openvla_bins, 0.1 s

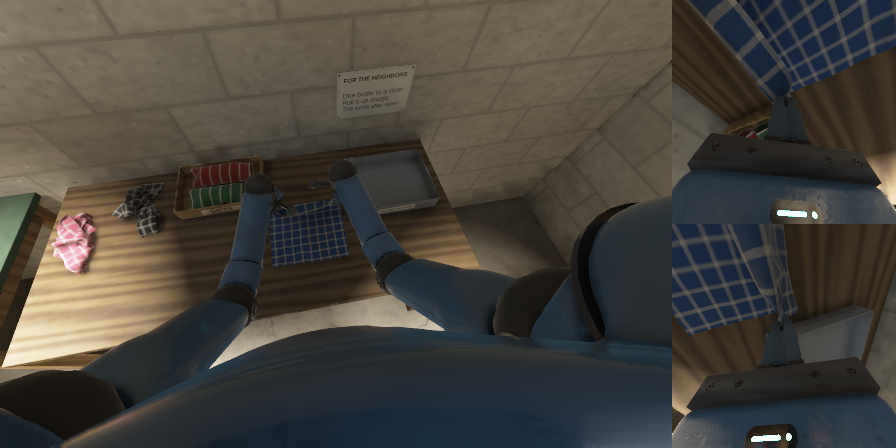R 7 -94 957, -5 21 98, -18 -96 20, 3. L -220 -50 933, -5 22 98, -57 79 -21, 2. Base. Camera 928, 0 -48 -88

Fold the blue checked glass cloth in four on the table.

130 138 126 121 129 127 10 129 138 127 122 129 126 10 128 128 128
